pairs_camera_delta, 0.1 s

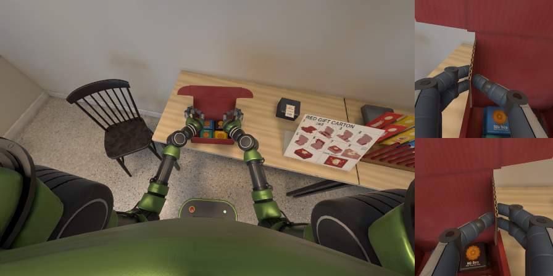R 127 -140 854, 9 -71 69, 100 9 -4, 0, tips 0 8 140, 12 24 146, -12 24 146. L -57 -149 858, 2 -72 69, 100 3 -1, 0, tips 0 -8 140, 12 -24 146, -12 -24 145. Base. Camera 1694, 0 -45 -90

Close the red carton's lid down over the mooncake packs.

R: position x=-3 y=+26 z=+2 rotation rx=+1.8 ry=-2.7 rz=-5.3 grip=+1 thumb thumb_x=+0 thumb_y=+5 thumb_z=-3 index index_x=+0 index_y=-11 index_z=-3 middle middle_x=+0 middle_y=-8 middle_z=-2 | L: position x=+2 y=+26 z=+2 rotation rx=+1.7 ry=+2.8 rz=+4.4 grip=+1 thumb thumb_x=+0 thumb_y=-4 thumb_z=-2 index index_x=+0 index_y=+9 index_z=-3 middle middle_x=+0 middle_y=+7 middle_z=-2 | base forward=+0 left=+0 turn_left=+0.0
